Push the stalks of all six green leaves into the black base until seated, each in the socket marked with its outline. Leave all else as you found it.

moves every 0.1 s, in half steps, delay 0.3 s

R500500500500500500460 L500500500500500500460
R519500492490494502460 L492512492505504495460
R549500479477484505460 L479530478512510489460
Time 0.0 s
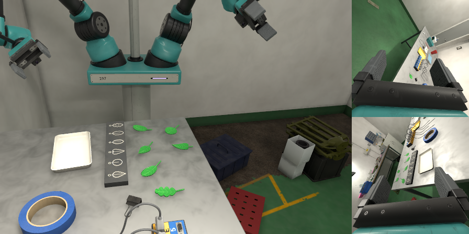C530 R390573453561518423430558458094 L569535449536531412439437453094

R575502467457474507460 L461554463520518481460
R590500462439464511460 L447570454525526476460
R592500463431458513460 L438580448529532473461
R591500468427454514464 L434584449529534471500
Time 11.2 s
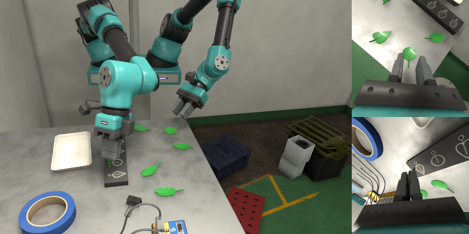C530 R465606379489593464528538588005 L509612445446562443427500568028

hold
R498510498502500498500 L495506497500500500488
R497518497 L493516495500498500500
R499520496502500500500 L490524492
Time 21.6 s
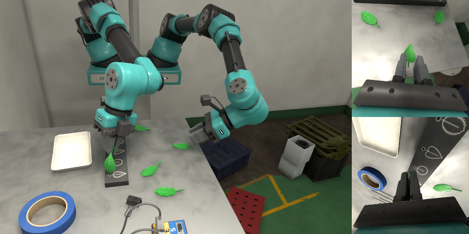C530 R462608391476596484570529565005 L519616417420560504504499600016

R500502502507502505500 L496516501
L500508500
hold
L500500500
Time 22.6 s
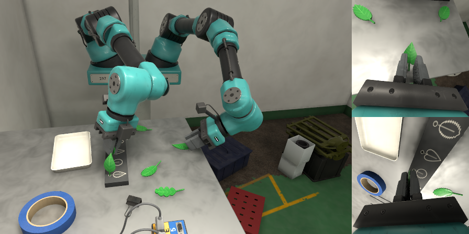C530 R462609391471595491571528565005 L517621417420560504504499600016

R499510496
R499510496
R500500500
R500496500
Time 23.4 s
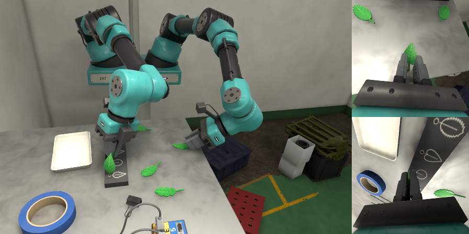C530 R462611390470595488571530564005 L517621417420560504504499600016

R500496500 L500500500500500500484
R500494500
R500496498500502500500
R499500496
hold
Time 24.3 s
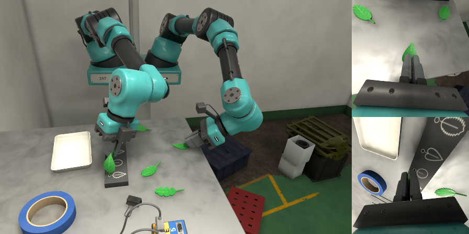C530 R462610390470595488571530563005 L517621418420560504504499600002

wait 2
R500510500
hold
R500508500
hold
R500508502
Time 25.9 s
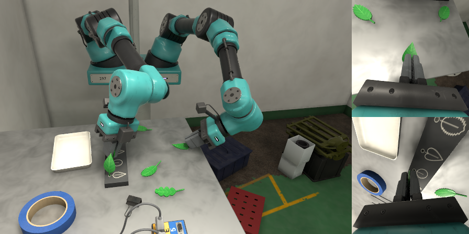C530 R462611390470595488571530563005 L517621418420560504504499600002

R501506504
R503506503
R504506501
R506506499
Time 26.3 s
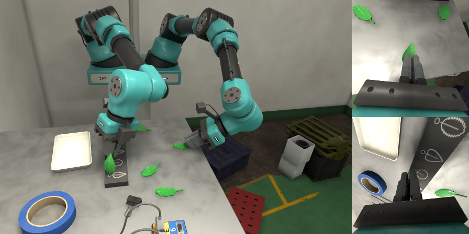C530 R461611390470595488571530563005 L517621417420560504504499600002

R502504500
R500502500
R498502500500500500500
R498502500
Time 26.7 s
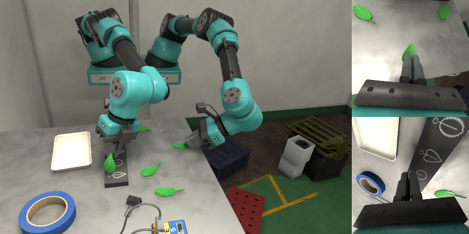C530 R462612390470595489571530563005 L517621418420560504504499600002

R498504502
R500504500
R500504500
R500506500
R500506500498500500500
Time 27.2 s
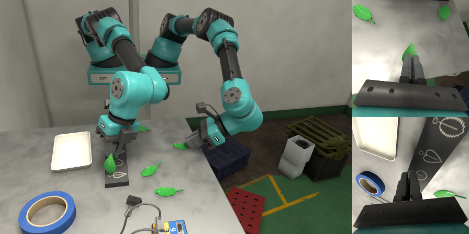C530 R462612391470595488571530563005 L517621418420560504504499600002

hold
R500504500
hold
R500506500
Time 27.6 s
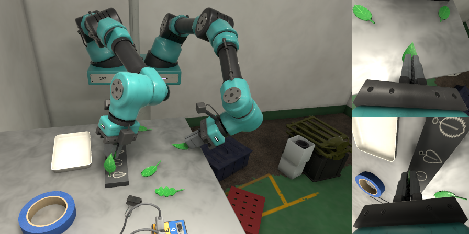C530 R462613391470595488571531563005 L517621418420560504504499600002

hold
R500506500
R500506500
hold
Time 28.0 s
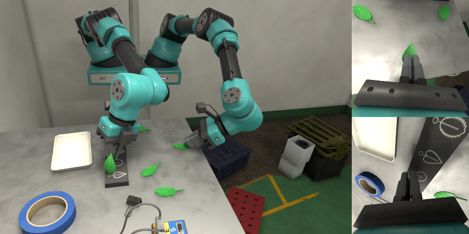C530 R462613391470594488571531563005 L517621418420560504504499600002

R500508500
hold
hold
R500500500
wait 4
R500504500
R500506500
hold
hold
R500500500
hold
hold
hold
R500500500500500500517
hold
hold
hold
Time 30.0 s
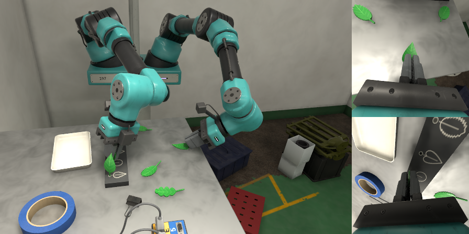C530 R462613391470595488571531563006 L517621417420560504504499600002

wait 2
R502496500 L500494500
R506484501 L498480500
R511470504 L493462504
R514456507 L486448509501498504500
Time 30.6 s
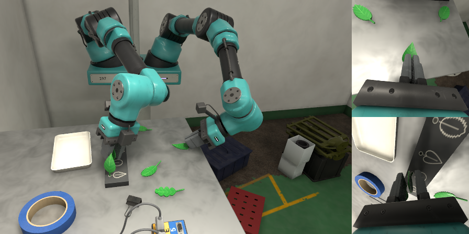C530 R462613391470595488571531563022 L517621418420560504504499600002

R517448513503504493500 L477442515500496508500
R519450529511512473500 L467442519499494513500
R516458544516520453500 L458446523499494515500
R512460557522526440500 L455450528500492516500
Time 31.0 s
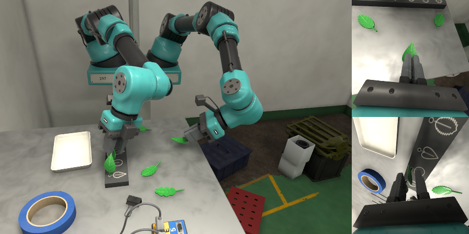C530 R465606392470595488571530563022 L515612419419558503503499600002

R512464563523528436500 L455456528500492518500
R511462567524528433500 L453458529500492520500
R511462567524528433500 L451460529500492518500
R509460572524528433500 L451458529498492519500
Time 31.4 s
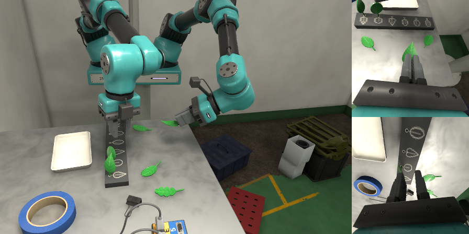C530 R468597402505600502585495553022 L506601424413549498498500600002

R508456574524528433500 L451460529500492516500
R504454577525528435500 L455462528499494515500
R502452575522526442500 L458460525499494513500
R503460561517518455500 L469468519500496510500
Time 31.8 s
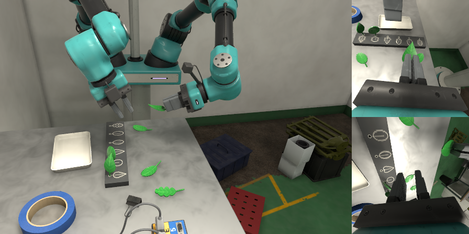C530 R471589417552584512579447530022 L495592431407536492491500600002

R501470543512512469500 L480478513
R500488520 L493492506500500502500
hold
hold
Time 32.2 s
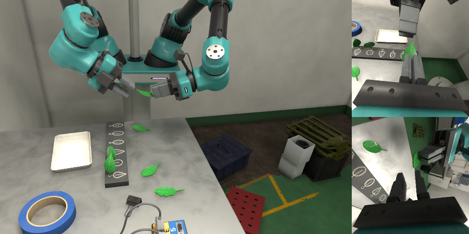C530 R472580431581557511556418510022 L487584435405528488487500599002

hold
hold
R509504502499504496500
R522510506501506494500
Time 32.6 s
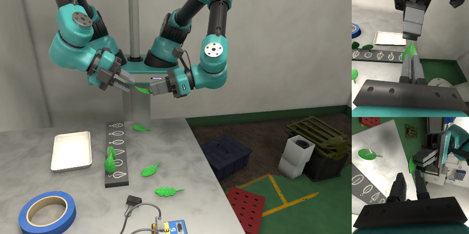C530 R471579433584554511553416508022 L486584436405528488487499599002

R534518507501504496500
R540524506
R534520505
R525514503
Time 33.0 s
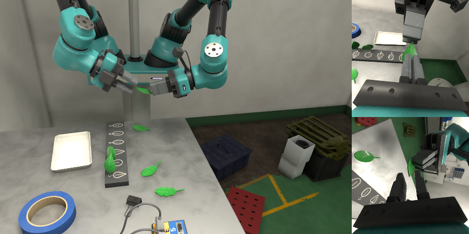C530 R476581434585551509551414506022 L486584436405528488487499599002

R513506501
hold
hold
R500502500500500500478
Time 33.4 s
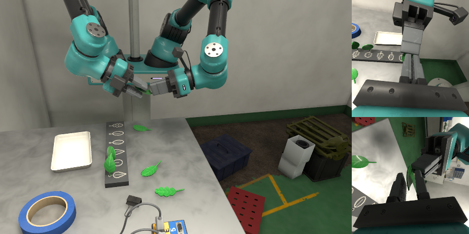C530 R481584435585551509551414506022 L486584436405528488487499599002

hold
hold
hold
hold
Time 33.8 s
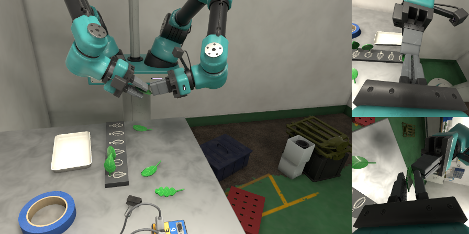C530 R481585435585551509551414506009 L486584436405528488487499599002

hold
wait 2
L500500500500500500525
hold
hold
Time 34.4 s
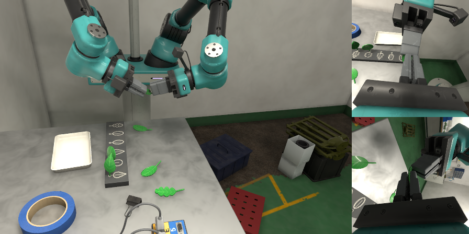C530 R481584435586551509551414506004 L486584436405528488487499599002

hold
hold
hold
hold
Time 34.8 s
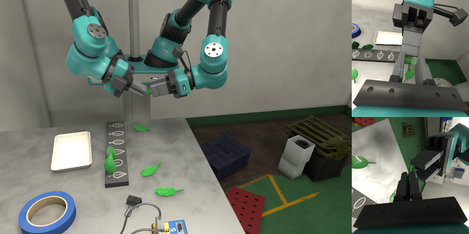C530 R481585435585551509551414506004 L486584436405528488487499599027

hold
R484502493497500515500 L513500495501492496500
R468506486495498532500 L530502487504484491500
R462510476492496547500 L539512471507476486500
R459516464490496559500 L540526457509468484500
R462514455489496564500 L536532447509466484500
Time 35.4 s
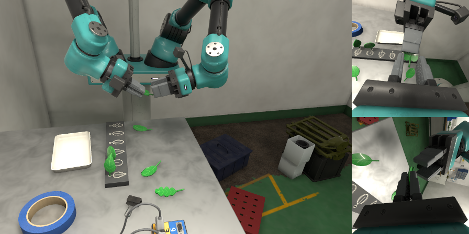C530 R478585433579560508560420508004 L490584435406531483482499598027

R465516450488498566500 L533534444508468482500
R468520448488498566500 L528538443508470482500
R472518447487496564500 L525538443509472484500
R472524445488496566500 L522538442509472486500
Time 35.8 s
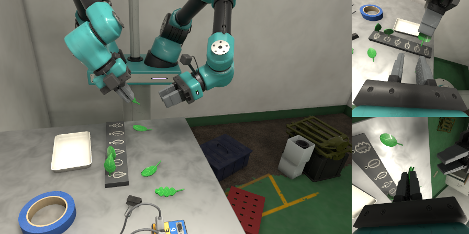C530 R469588424545589505588455515004 L497591424417544465459496591027

R473526442488496566500 L522536442507472486500
R475536440490496566500 L523538444505474487500
R477546442489496562500 L523538446505476487500
R485562450491498543500 L525540445507478486500
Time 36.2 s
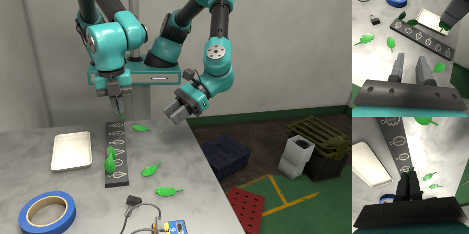C530 R463593412499600497598502519004 L503599412431555453441496581027

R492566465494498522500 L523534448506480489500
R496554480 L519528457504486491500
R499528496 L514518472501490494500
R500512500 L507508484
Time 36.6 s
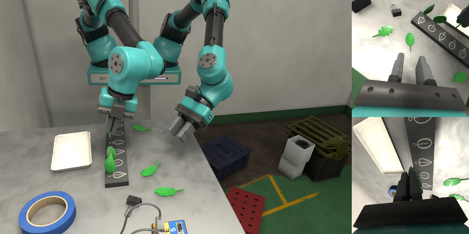C530 R459605402468594492592533520004 L508607400445563445429498570027

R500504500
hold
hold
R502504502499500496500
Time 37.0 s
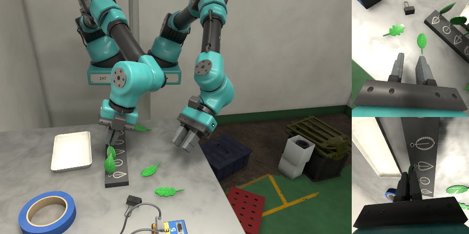C530 R459608401467594491592534520004 L510609396449564443426500567027

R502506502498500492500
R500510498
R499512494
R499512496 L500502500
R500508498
